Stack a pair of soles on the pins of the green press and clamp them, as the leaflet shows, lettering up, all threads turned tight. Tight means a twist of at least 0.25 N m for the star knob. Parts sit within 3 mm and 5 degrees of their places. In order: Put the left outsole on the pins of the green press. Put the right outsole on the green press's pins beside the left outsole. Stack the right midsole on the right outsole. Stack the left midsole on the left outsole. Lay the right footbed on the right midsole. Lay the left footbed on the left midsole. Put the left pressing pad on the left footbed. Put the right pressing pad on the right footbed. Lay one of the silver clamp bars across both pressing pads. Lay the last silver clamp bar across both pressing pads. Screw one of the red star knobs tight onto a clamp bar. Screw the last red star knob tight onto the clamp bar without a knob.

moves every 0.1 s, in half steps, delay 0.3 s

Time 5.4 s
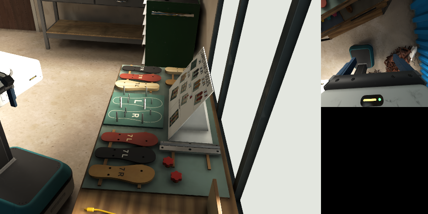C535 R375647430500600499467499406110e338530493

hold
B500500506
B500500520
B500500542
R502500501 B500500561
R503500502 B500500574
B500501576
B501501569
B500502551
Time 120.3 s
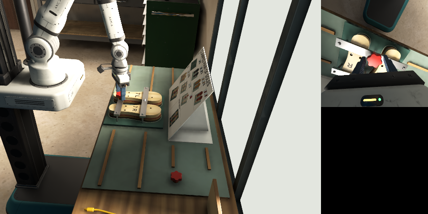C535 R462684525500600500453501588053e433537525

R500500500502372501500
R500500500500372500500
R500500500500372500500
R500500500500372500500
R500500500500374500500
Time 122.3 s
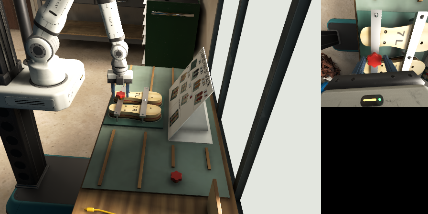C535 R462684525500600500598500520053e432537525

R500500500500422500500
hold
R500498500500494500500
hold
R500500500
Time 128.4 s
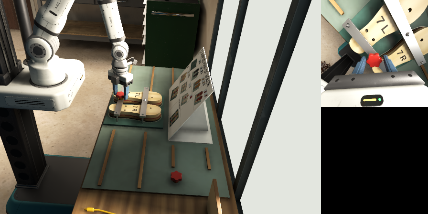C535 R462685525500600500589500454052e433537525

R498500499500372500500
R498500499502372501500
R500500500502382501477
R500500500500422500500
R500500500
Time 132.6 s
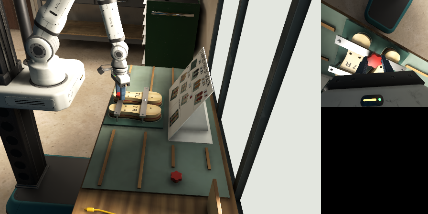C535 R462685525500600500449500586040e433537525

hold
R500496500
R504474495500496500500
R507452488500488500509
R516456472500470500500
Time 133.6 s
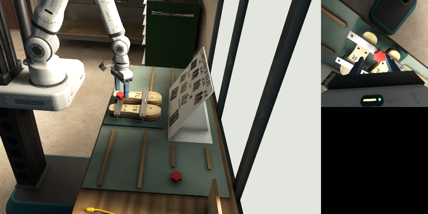C535 R465677520500600500434500575064e426533522

R553506415501402498500
R554508413501402498500
R554508413500402500500
R554506413498402499500
R553506415498402499500
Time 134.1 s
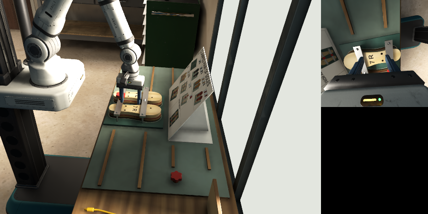C535 R477678501500600501400500504064e432537511

R554506413501402498500
R554506413500402500500
R554506413500404500500
R553506415498404499500
R553506415500402497500
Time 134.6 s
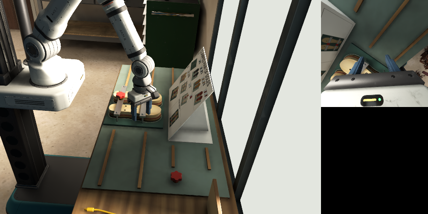C535 R490679478500600501431500427064e440545499

R554506413501402498500
R554506413501402498500
R554508413498402499500
R554508413498402499500
R554506413500404500500
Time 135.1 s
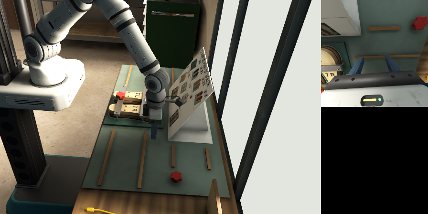C535 R503681456499600501510501400064e446556488

R554506413501404498500
R553506415500404497500
R550506418500406497500
R541504434500424497500
R530504452500446500500
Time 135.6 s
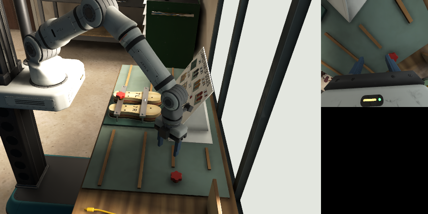C535 R517683433499600501582501442064e453572476

R518500476498472499500
R506500492
hold
R499500502500500500500
hold
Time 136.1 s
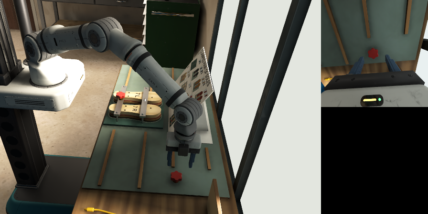C535 R526684418499600500600501496064e457587469

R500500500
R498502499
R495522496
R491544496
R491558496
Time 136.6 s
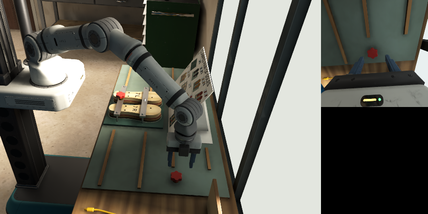C535 R526684418499600500600501497064e457587469

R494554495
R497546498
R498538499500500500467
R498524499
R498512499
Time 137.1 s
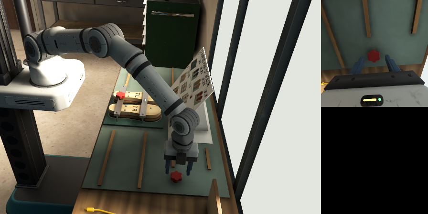C535 R524694417499600500600501497064e458592467

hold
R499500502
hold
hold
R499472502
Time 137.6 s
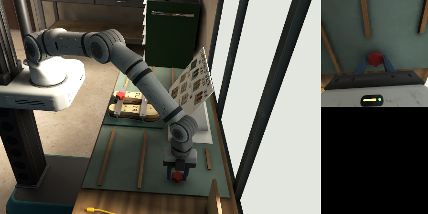C535 R524700417499600500600501497042e459596466

R498440503500498500500
R496408512498496499500
R490404527500492500500
R481418556500484500500
R472442581502478501500
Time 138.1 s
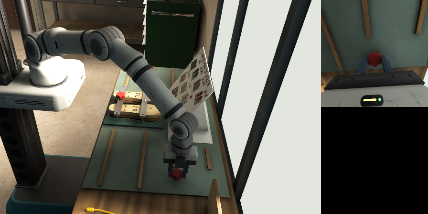C535 R524695417499600500600501497040e458592467

R467468600502476501500
R465486606502476501500
R465498608500478500500
R465500608500478500500
R465500606500480500500
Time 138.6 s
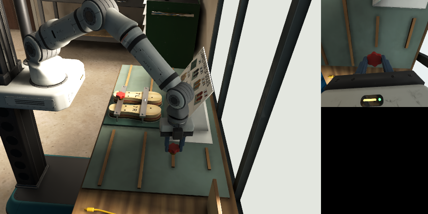C535 R519677433500600500599500511040e453570477

R465500606502480501500
R465500606502480501500
R465500606500478500500
R465500606500478500500
R465500608502480501500
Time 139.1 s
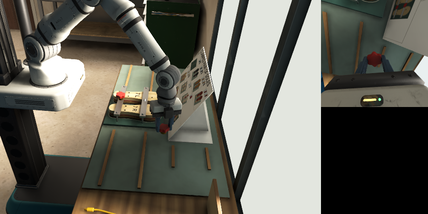C535 R511677460500600499595500530040e448556491

R465500608502480501500
R465500606500480500500
R465498606500480500500
R465500606502478501500
R465500606502478501500
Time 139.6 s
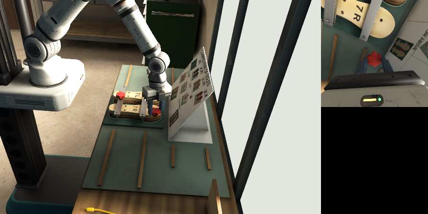C535 R502677488500600499588501547040e445547506

R467502602500480500500
R472506586500484500500
R480512565503488500500
R490512535503494500500
R496508512
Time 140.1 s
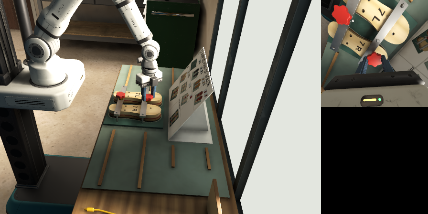C535 R494678515500600499578501563040e441542520

hold
hold
hold
hold
R498504499
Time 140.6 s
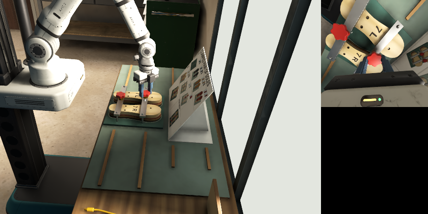C535 R491680524500600500574500567040e441542524

R498508499500498500500
R498512499
R498510499
R498510499
R500510500
hold
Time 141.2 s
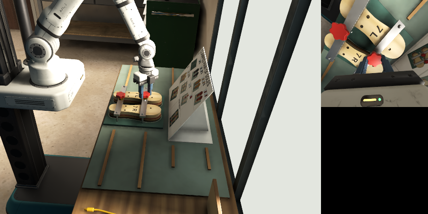C535 R491682524500600500574500568040e442543524

hold
R500502497500548500500
R500502497500594500500
R498502499498618499500
R498502499498620499500
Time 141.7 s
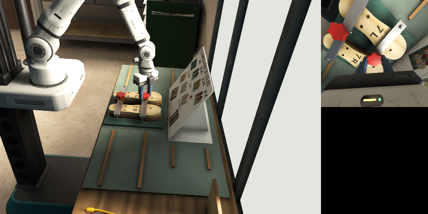C535 R491683524500600500575500566040e443544524

R498502499500622500500
R498502499500622500500
R498502499497622500500
R497502500499622502500
R497502500500622500500
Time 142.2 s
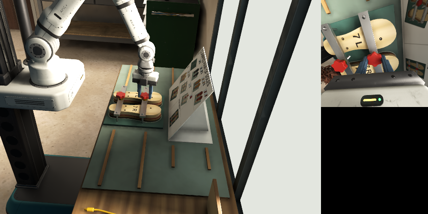C535 R491683524500600500596500471040e443544524

R499502502499620502500
R499502502499620502500
R499502502500622500500
R499502502499622502500
R500502500499620502500
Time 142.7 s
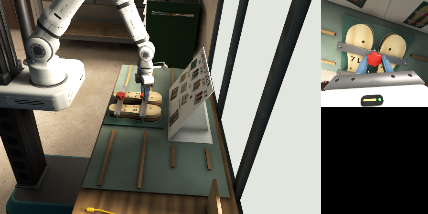C535 R490683524500600500522500402040e443544524

R502502501500620500500
R502502501500620500500
R502502501499620502500
R502502501500620500500
R502502501500622500500
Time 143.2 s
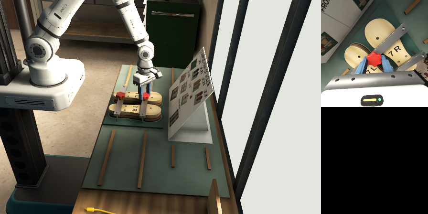C535 R491683524501600500426501433040e443544524

R503502500500622500500
R503502500500620500500
R501502498500620500500
R501502498500620500500
R501504498500612500513
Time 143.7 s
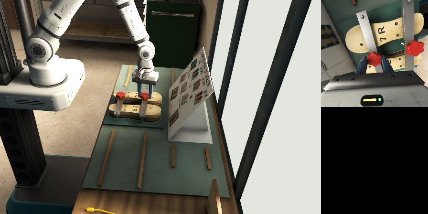C535 R491683524501600500402501521040e443544524

R501502498500574500500
hold
hold
R500500500500492500500
R499500502500450500500
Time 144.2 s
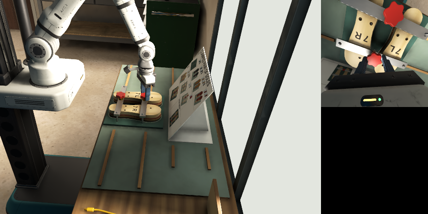C535 R491683524501600499461501592048e443544524

R499500502500404500500
R497500500500378500500
R497498500500374500500
R497500500500372500500
R500500500500372500500
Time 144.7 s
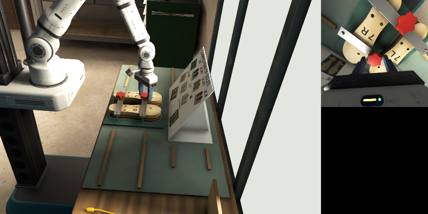C535 R491684524501600499426501567053e443544525

R500500500502372501500
R498498499502374501500
R498500499500374500500
R498500499500372500500
R500500500500372500500
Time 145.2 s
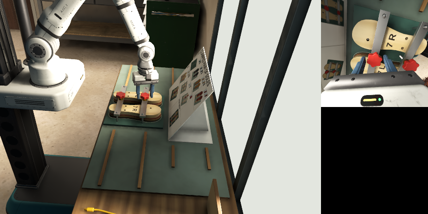C535 R491684524501600500407501462053e443544524

R501500498500372500500
R500500497500372500500
R501500498500372500500
R500498500500372500500
R500498500500372500500
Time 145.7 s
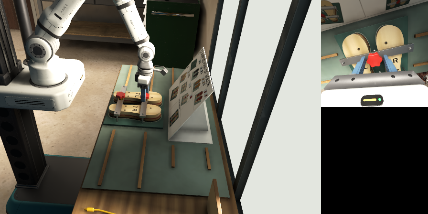C535 R491684524500600500493500400053e443544524

R500500500500374500500
R500500500500374500500
R500500500500372500500
R500500500500372500500
R500500500500372500500
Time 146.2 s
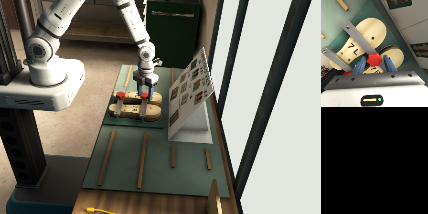C535 R491684524500600500581500441053e443544524

R500500500500372500500
R499500502500372500500
R499500502500382500476
R500500500500424500500
R500498500500468500500
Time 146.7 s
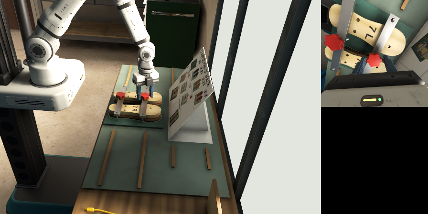C535 R491684524500600500582500557053e443544524

hold
R500498500
hold
R500498500501508498500
R500498500501548498500
R500498500500594500500
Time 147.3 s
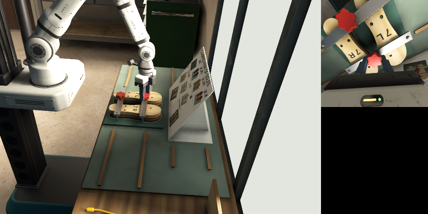C535 R491684524500600499549501587041e443544524

R500498500500620500500
R500498500501624498500
R500498500500624500500
R500498500498624499500
R500498500498624499500
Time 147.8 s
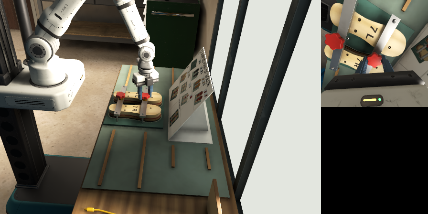C535 R491684524500600500591500540041e443544524

R500498500498624499500
R500498500498624499500
R500498500498624499500
R500498500498624499500
R500498500498624499500
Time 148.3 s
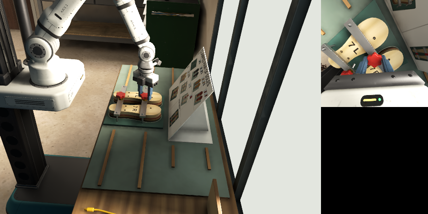C535 R491684524500600500578500438041e443544524

R500498500498624499500
R500498500498624499500
R500498500497624500500
R500498500497624500500
R500498500497624500500
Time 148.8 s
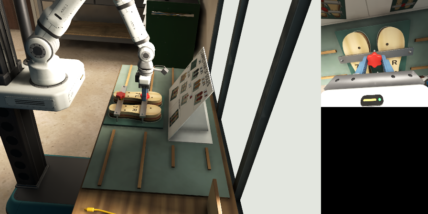C535 R491684524500600500492500400041e443544524

R500498500499624502500
R500498500499626502500
R500498500499626502500
R500498500499624502500
R500498500499624502500
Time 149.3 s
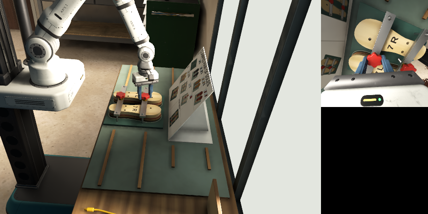C535 R491684524501600500404501471041e443544524

R500498500499624502500
R500498500499616502500
R500498500499576502500
R500498500502532501500
hold
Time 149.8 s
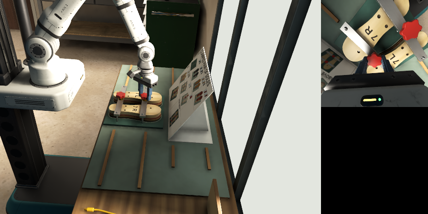C535 R491684524501600500430501572041e443544524

hold
R500498500502500501512
hold
hold
hold
R498500499500492500500
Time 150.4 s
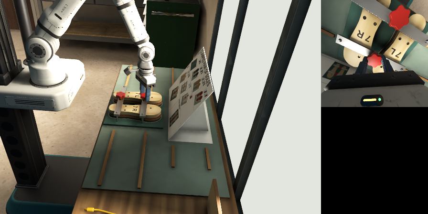C535 R491684524501600499449501586041e443544524

R498500499500452500500
R498500499500408500500
R500500500500382500500
R499500502500376500500
R499500502500376500500
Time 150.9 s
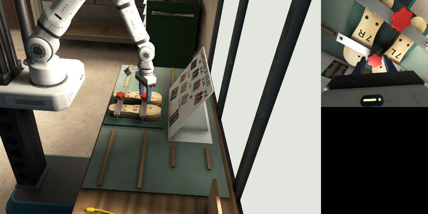C535 R491684524501600500439501579053e443544524

R500500500500376500500
R500500500500376500500
R500500500499376502500
R500498500499376502500
R500498500500376500500
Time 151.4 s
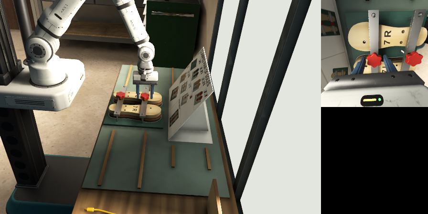C535 R491684524501600500401501485053e443544524

R500500500502376501500
R498500499500376500500
R500500500500376500500
R500500500500374500500
R500500500500374500500
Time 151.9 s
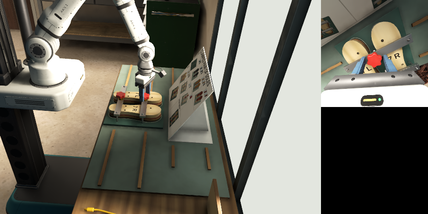C535 R491684524500600500468500405053e443544524

R500500500500376500500
R500498500500376500500
R500498500500376500500
R500500500500376500500
R500500500500376500500
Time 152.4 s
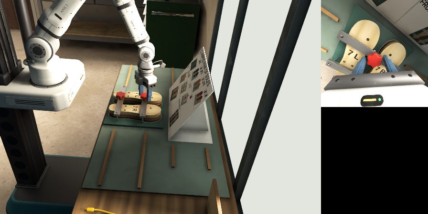C535 R491684524501600500569500428053e443544524

R500500500500376500500
R500500500500376500500
R498500499500376500500
R500500500500384500476
R500498500500424500500
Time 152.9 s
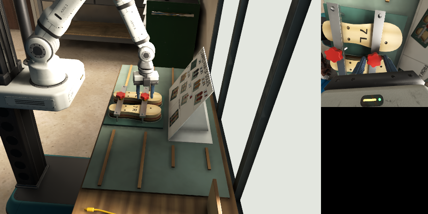C535 R491684524500600500596500528053e443544524

hold
hold
R497500500500500500500
hold
R498500499500508500500
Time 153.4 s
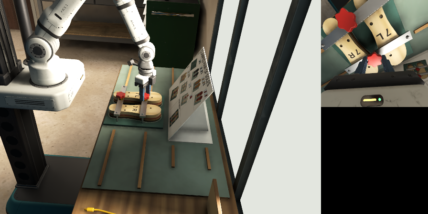C535 R491684524500600500549500587041e443544524

R498500499500550500500
R498500499500596500500
R499500502500622500500
R499500502500628500500
R499500502500628500500
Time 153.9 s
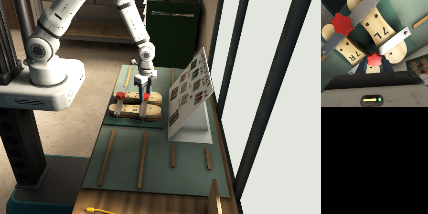C535 R491684524500600500567500575041e443544524

R499500502500628500500
R500500500500628500500
R500500500500628500500
R502500501500626500500
R502500501500626500500
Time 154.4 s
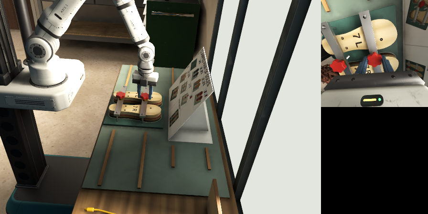C535 R491684524500600500596500473041e443544524

R502500501500628500500
R502500501500628500500
R503500500500628500500
R501500498499628502500
R501500498499628502500
